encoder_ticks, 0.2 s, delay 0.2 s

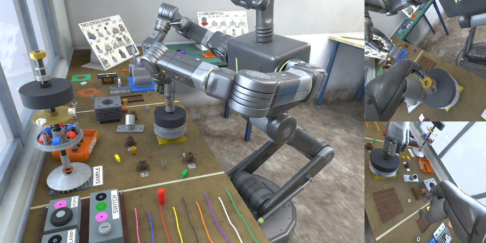R joints 148 83 -106 130 -81 76 -155, 394 -282 205, 0 1 -100, 91 42 0, 11, tips 15 28 124, 15 65 125, 6 43 74, -10 40 66, -21 39 59. L joints 111 21 -89 87 131 -75 -61, 442 -28 140, 0 -1 -100, 56 83 -1, 23, tips 28 -27 124, 23 -68 126, 5 -62 124, -10 -43 56, -22 -42 51. Torso joints 164. Base. Camera 779 758 555, -39 -78 -50, -90 44 1
3736,2990,841,3529,1129,2907,288,11,15,28,124,15,65,125,6,43,74,-10,40,66,-21,39,59,3312,2287,1034,3039,3540,1196,1358,23,28,-27,124,23,-68,126,5,-62,124,-10,-43,56,-22,-42,51,164,0,0,2048

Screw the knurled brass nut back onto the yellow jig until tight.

3734,2990,839,3528,1128,2906,287,11,15,28,124,15,65,125,6,43,74,-10,40,66,-21,39,59,3318,2285,1027,3041,3546,1191,1354,39,21,-17,125,22,-78,126,5,-75,125,-10,-41,60,-22,-41,54,164,0,0,2048
